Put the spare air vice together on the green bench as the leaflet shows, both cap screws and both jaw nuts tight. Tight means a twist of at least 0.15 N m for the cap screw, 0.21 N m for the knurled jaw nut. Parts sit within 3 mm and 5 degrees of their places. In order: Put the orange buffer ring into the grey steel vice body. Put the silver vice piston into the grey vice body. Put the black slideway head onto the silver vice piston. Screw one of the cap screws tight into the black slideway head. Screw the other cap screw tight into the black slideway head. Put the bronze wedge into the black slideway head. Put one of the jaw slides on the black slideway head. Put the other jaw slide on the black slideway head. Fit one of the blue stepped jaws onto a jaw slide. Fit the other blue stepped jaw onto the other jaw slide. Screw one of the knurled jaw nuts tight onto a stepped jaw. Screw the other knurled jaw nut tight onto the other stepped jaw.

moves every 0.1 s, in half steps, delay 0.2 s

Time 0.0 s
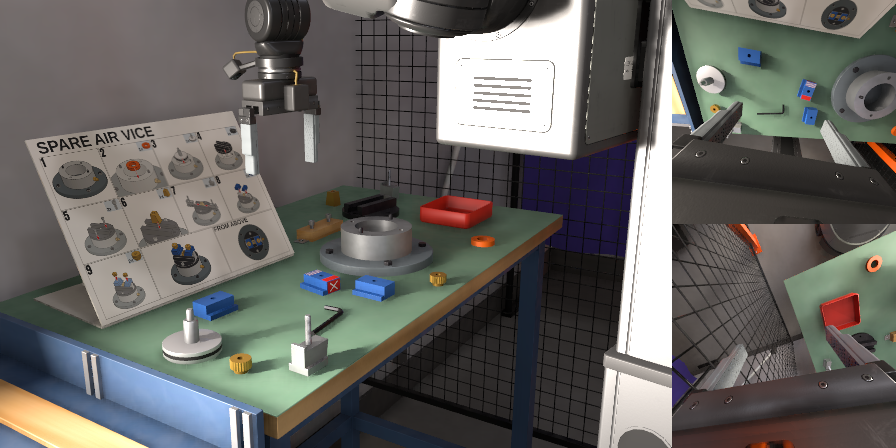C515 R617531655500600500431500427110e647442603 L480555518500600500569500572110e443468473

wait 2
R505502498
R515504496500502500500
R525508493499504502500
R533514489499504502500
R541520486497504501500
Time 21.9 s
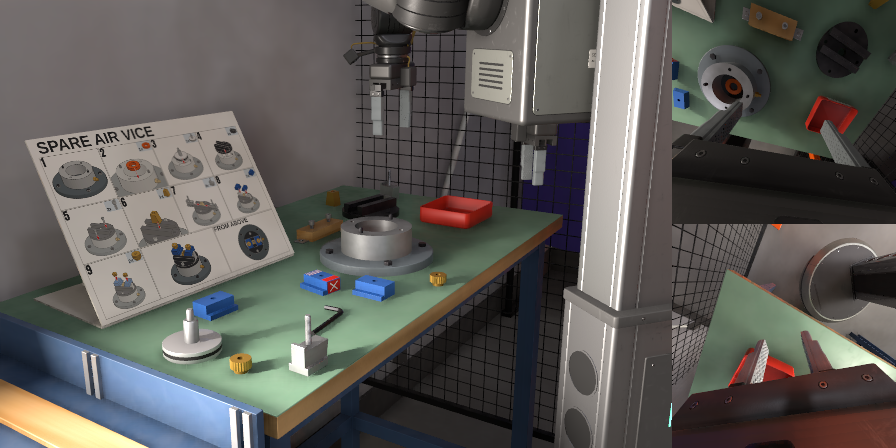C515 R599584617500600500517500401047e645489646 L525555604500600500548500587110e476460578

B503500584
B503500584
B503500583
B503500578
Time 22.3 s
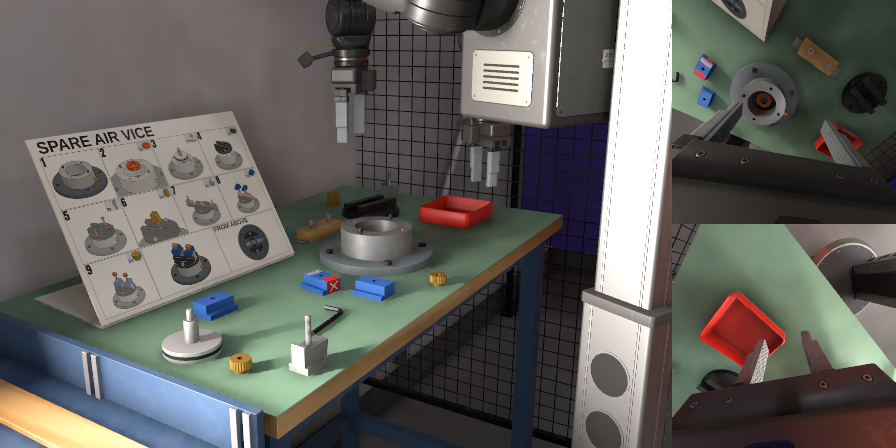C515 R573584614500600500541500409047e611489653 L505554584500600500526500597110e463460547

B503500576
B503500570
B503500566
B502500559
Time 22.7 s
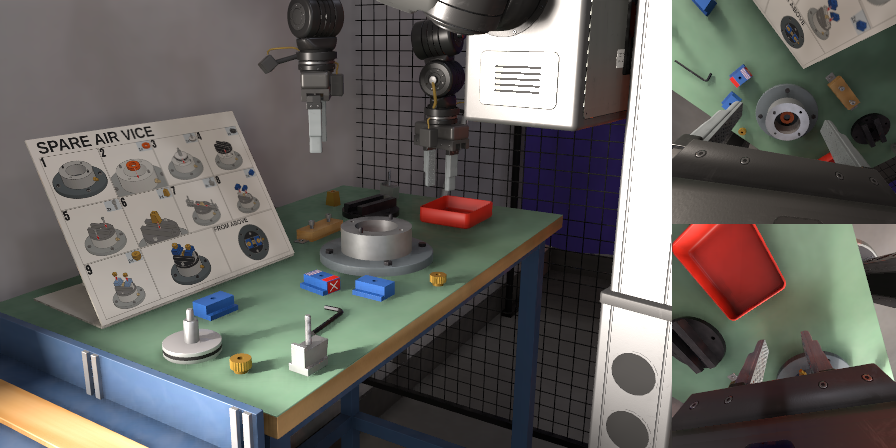C515 R550584606500600500561500421047e578489653 L491555560500600500502500600110e459460515

B502500553
B502500544
B501500536
L501500503 B501500527
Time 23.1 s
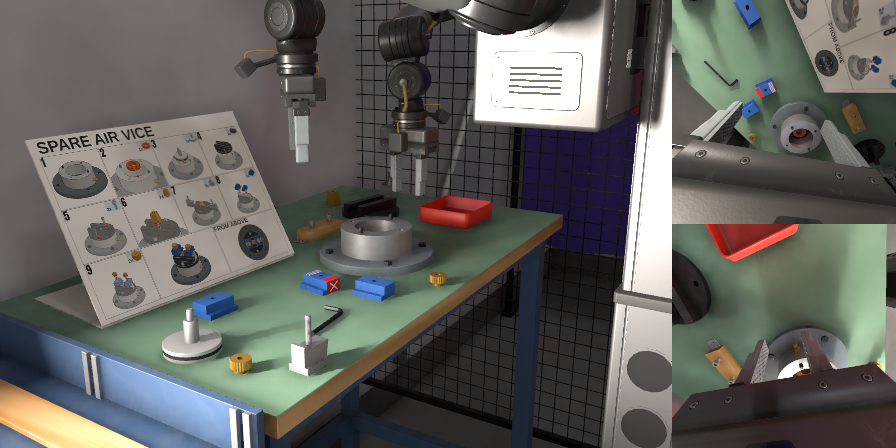C515 R534584596500600500574500433047e553489648 L484555541500600500485500599110e461460490

R504500502 B501500518
B500500509
R503500503 L500498504
hold
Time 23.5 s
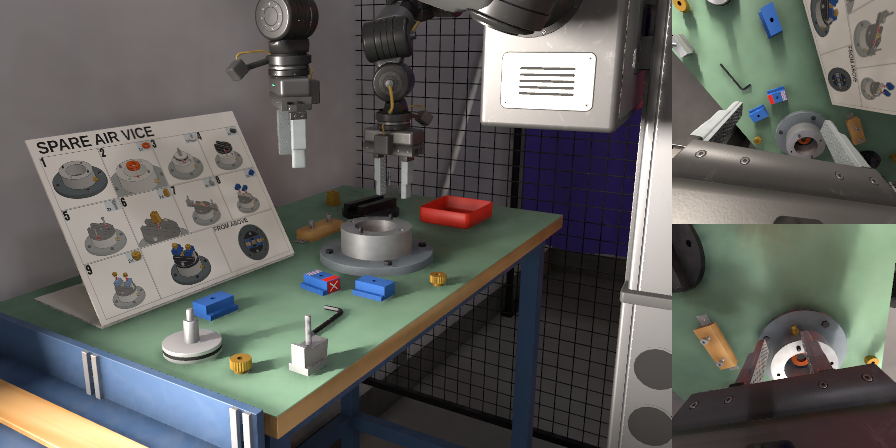C515 R527584591500600500580500439047e542489643 L482554531500600500476500597110e463460479

hold
hold
hold
L485514474500492500460
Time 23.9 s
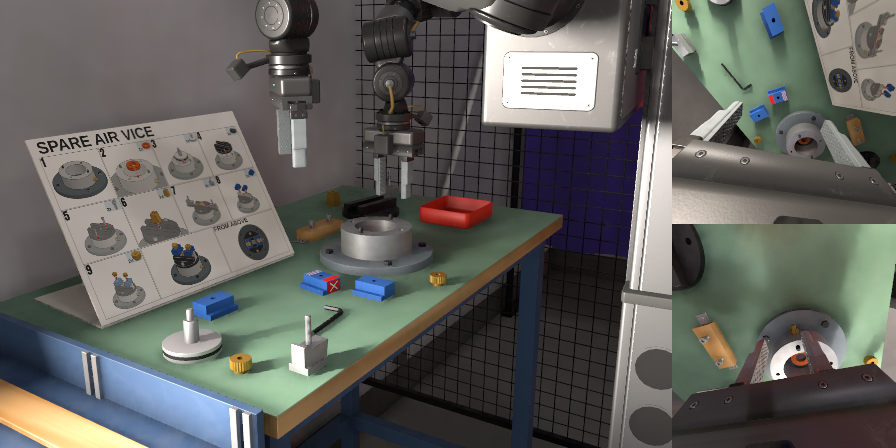C515 R527584591500600500580500440047e542489643 L482554531500600500476500597110e464460478

L472528446500482500460
L459540420500474500460
L453544409500472500460
L450548406500470500460
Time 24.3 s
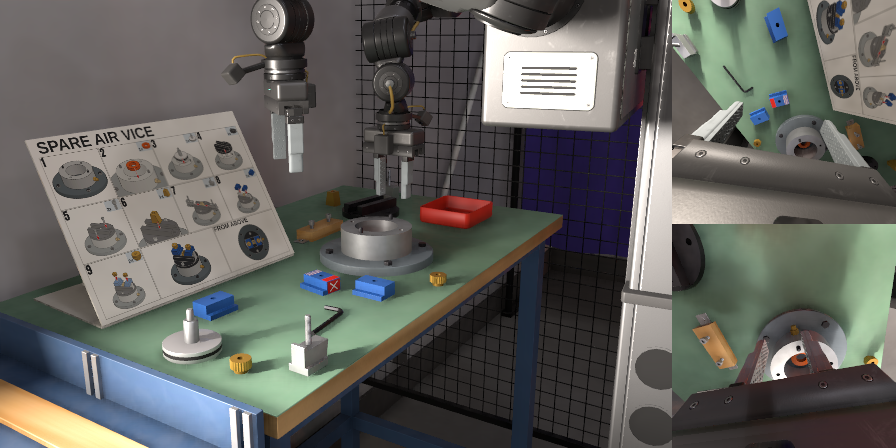C515 R528584591500600500580500440047e542489643 L480557527500600500471500596101e463462474

L450550406500468500467e502536402
L450548406500468500500
L449546407500470500500
L450548406500470500500
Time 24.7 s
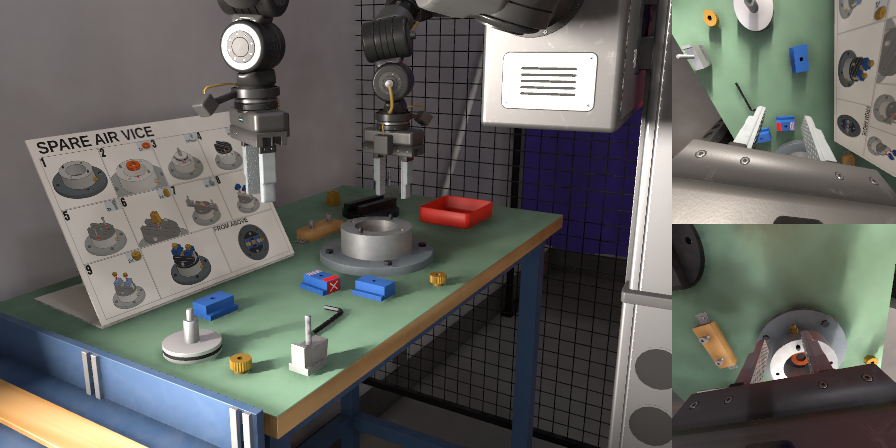C515 R527584591500600500580500440047e542489643 L470566509500600500452500588044e461470455

L450548406499470502500
L450550406499468502500
L451550413499470502500
L459550425500474500500e522542440
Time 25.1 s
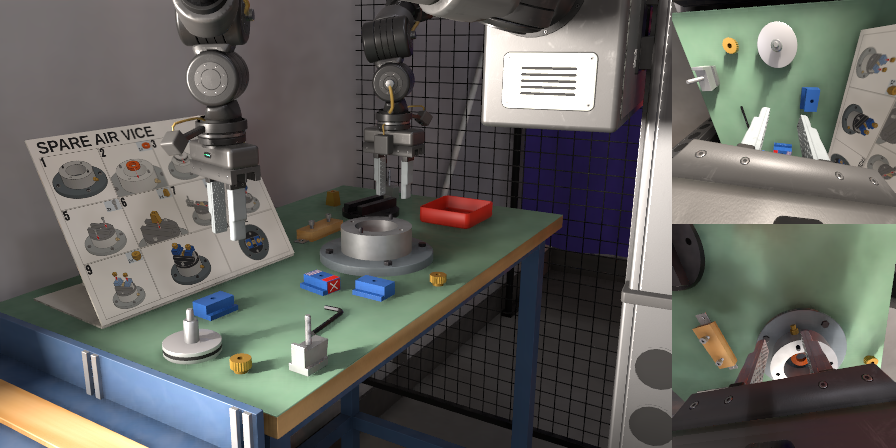C515 R527584591500600500580500440047e542489643 L460575491501600500435500576040e464478437

L468548440500478500500e518540455
L478544460499482502500
L488536477499488502500
L496522494
